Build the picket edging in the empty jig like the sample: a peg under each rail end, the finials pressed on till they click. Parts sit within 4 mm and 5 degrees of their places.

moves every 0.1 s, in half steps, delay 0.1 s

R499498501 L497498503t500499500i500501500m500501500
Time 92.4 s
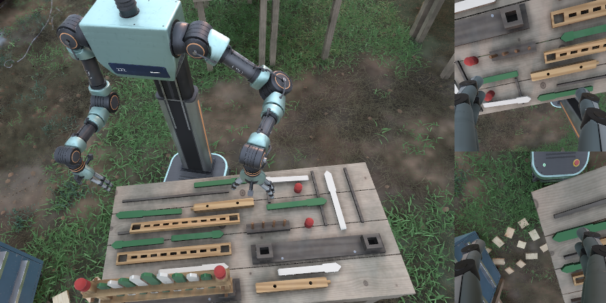C555 R332788413500600500598500480126t500425646i512574647m488574647e347738491 L507759385500600500402500520126t500575645i512426647m488426647e531701460

L493504505500504500500t500491500i500509500m500509500
L486512506499512501500t500488500i500512500m500512500
L472528510499522504500t500489500i500511500m500511500
L457544512499534504500t500492500i500511500m500511500
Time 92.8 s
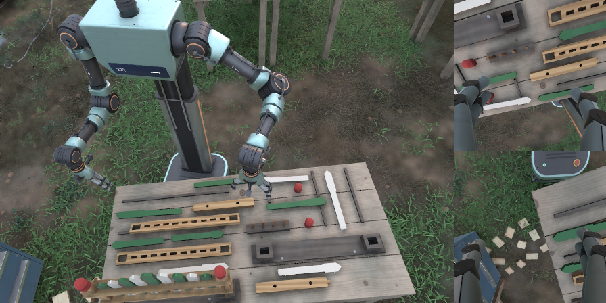C555 R332788413500600500598500480126t500425646i512574647m488574647e347738490 L504763385499600500404499528109t500564646i512438647m488438647e529705461

L443562516499546504500t500493500i500511500m500511500
L429576519497556506500t500494500i500511500m500511500
L420586522497564503500t500494500i500511500m500511500
L415590525496570499500t500494500i500511500m500511500
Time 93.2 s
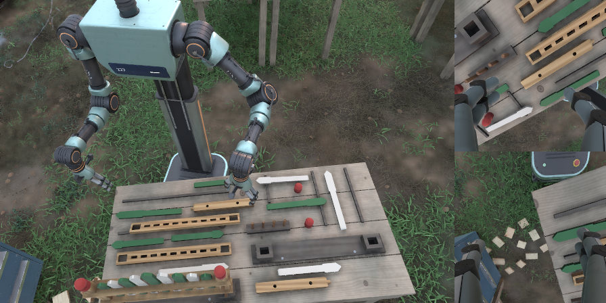C555 R332788413500600500598500480126t500425646i512574647m488574647e347738490 L490778389495600500422496562088t500556646i512450647m488450647e514721466

L415588528496570496500t500493500i500511500m500511500
L412588531497572494500t500492500i500511500m500511500
L414580530498568496500t500491500i500510500m500510500
L418572528498562496500t500491500i500505500m500505500
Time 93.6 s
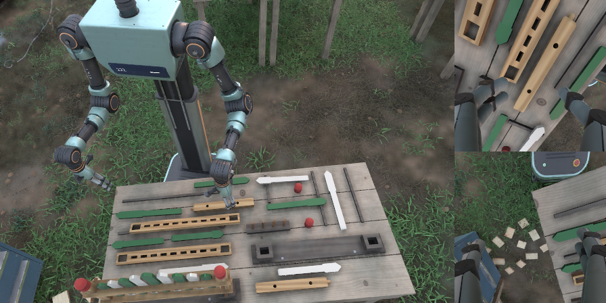C555 R332788413500600500598500480126t500425646i512574647m488574647e347738490 L475795394498600500456499590069t500548646i512462647m488462647e496732471

L429564525498554496500t500491500i500504500m500504500
L449554518500538497500t500490500
L465544512500524497500t500497499i500505499m500505499
L483530504499512499500t500488497i500512497m500512497
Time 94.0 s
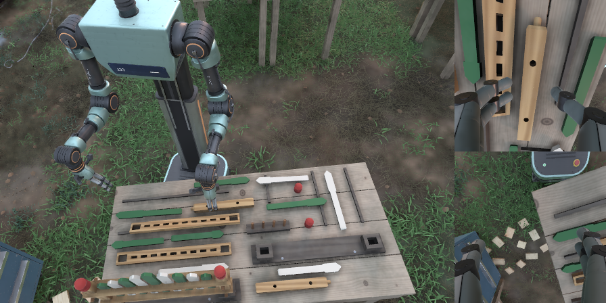C555 R331788413500600500598500480126t500425646i512574647m488574647e347738490 L461809398500600500490500599052t500536646i512467647m488467647e476738475

L494518503t500496499i500503499m500503499
Lt500499501i500497501m500497501
Lt500503501
hold
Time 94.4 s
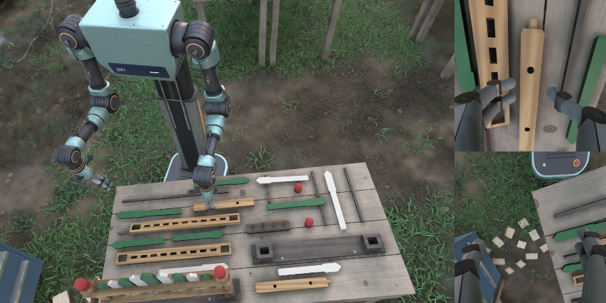C555 R331788413500600500598500480126t500425646i512574647m488574647e347738490 L460811398500600500492500600047t500533645i512469647m488469647e474738476

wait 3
L501496501
hold
hold
L500500503t500499500i500501500m500501500
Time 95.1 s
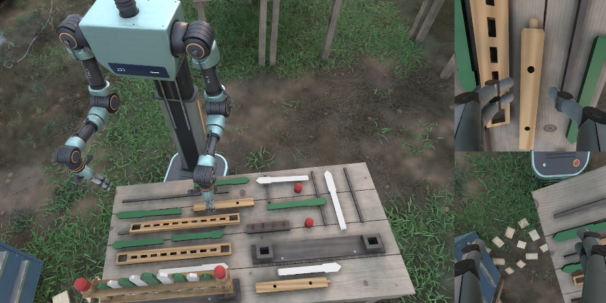C555 R331788413500600500598500480126t500425646i512574647m488574647e347738490 L460811398500600500492500600049t500534645i512468647m488468647e475738476

L500510503t500498500i500502500m500502500
L500520503500502500500t500492499i500507499m500507499
L500536500t500497500i500502500m500502500
L500546500t500492499i500507499m500507499
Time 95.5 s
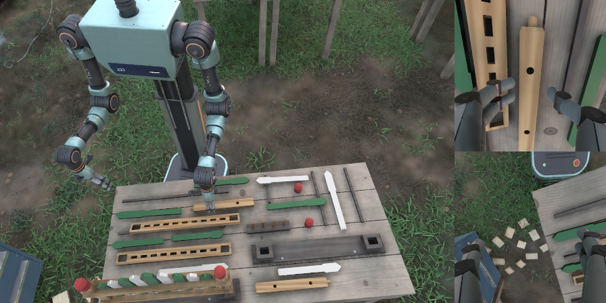C555 R331788413500600500598500480126t500425646i512574647m488574647e347738490 L460816398500600500492500600039t500529645i512472646m488472646e474738475

L500542500t500502500i500498500m500498500
L500532503
L500520503
L499512501
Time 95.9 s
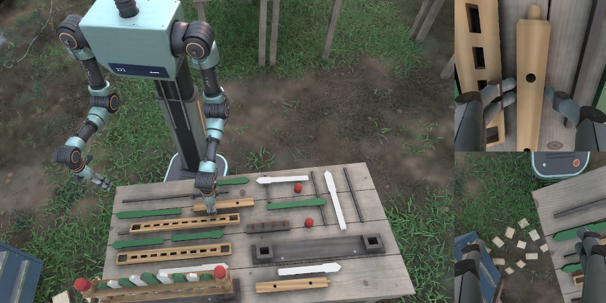C555 R331788413500600500598500480126t500425646i512574647m488574647e347738490 L461823398500600500492500600042t500530645i512471646m488471646e473738473

hold
hold
hold
Lt500493500i500504500m500504500
Lt500490500
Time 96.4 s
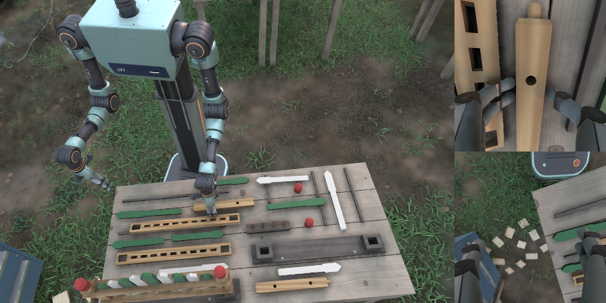C555 R331788413500600500598500480126t500425646i512574647m488574647e347738490 L460824398500600500492500600041t500529645i512471646m488471646e473738472

Lt500496500i500504500m500504500
Lt500502500i500504500m500504500
Lt500495499i500504499m500504499
Lt500482494i500511497m500511497
Lt500471488i500519494m500519494
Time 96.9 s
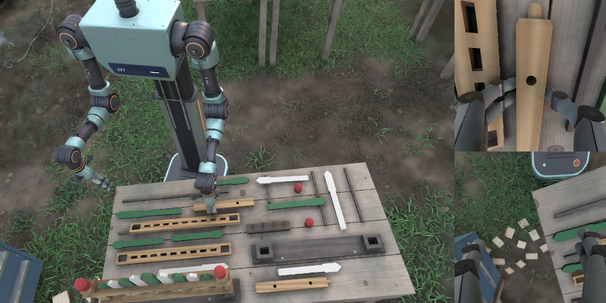C555 R331788413500600500598500480126t500425646i512574647m488574647e347738490 L460824398500600500492500600032t500525645i512475646m488475646e473738472

Lt500470486i500522492m500522492
R496498504499500501500 L500494503i500523492m500523492
R486496506496500504500 L500488503
R471492511492500509500 L501478501t500472487
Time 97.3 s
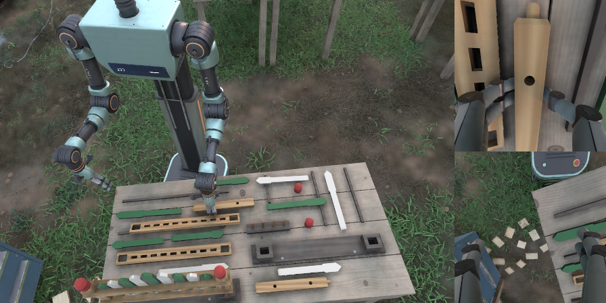C555 R331788413499600500598501480126t500425646i512574647m488574647e347738491 L460824398500600500492500600030t500522644i512475646m488475646e473738473

R453488517484498515500 L501468501
R442486520481498518500 L508458497498508496500
R442486520481496518500 L525448487495520485500
R453488517487496515500 L546448476492536474500
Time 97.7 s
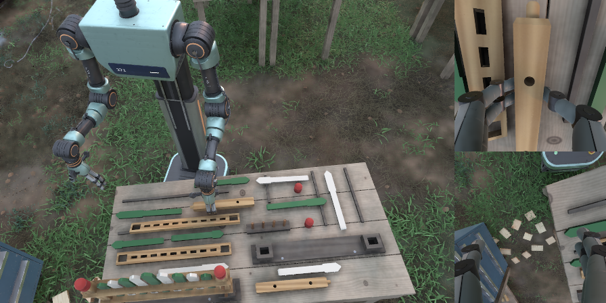C555 R321786416489599489598509481126t500425646i512574647m488574647e340738501 L462817398502600499496501600030t500522644i512475646m488475646e474738475

R467492510491498510500 L564456469488550462500
R482494505495498506500 L578462465491558454500
L579466466493558451500
L578466468497556449500
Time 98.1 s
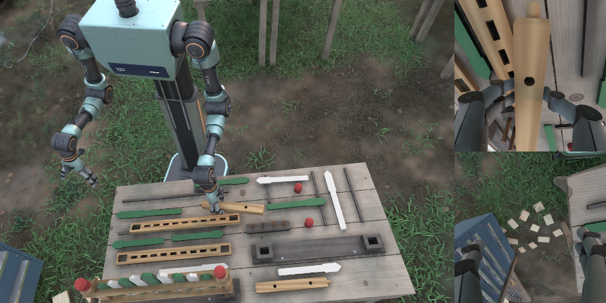C555 R314784417483597483597514482126t500425646i512574647m488574647e337738505 L476808390527595487533504594029t500522644i512475646m488475646e475738476

L576464469500556446500
L572460471504554445500
L569458471507552444500
L564456471510550444500
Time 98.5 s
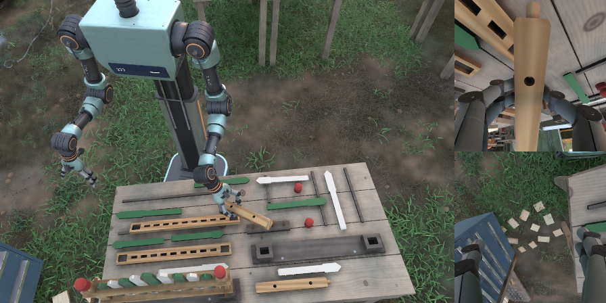C555 R315784417483597483597514482126t500425646i512574647m488574647e337738505 L492800383552580472565483574029t500522644i512475646m488475646e476738477

R499498501 L562452470513550441500
L555450472514548440500
L551450473515546441500
L543450474517542443500
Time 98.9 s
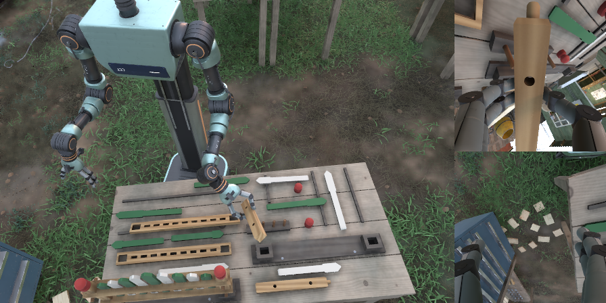C555 R314784417483597483597514482126t500425646i512574647m488574647e337738505 L505790376569558456572448545029t500522644i512475646m488475646e479738478

L538450473518540441500
L534448471520542437500
L528450472521540438500
L521452473521536438500
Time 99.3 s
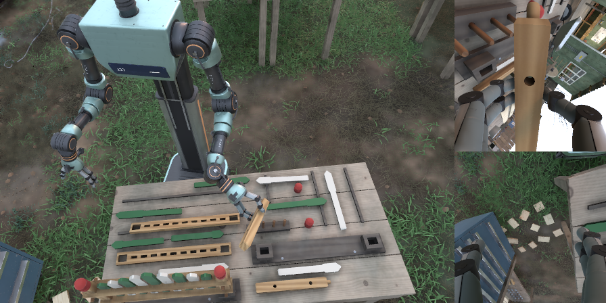C555 R314784417483597483597514482126t500425646i512574647m488574647e337738505 L513779369573533441551415515029t500522644i512475646m488475646e484737480

L517454472521536438500
L511456473522534437500
L507458474522532437500
L503464476522532437500
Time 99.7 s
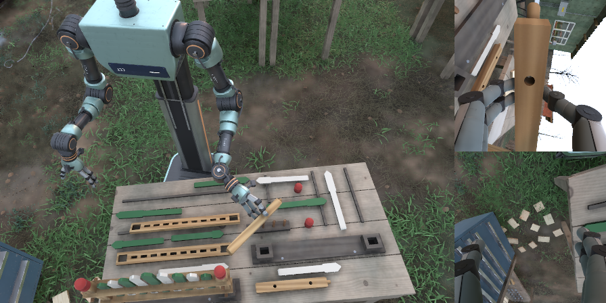C555 R314784417483597483597514482126t500425646i512574647m488574647e337738505 L516770363567512426509401492029t500522644i512475646m488475646e489736480

L500466476524532435500
L497470476524530435500
L496476478522530434500t500473488
L496480478522530434500
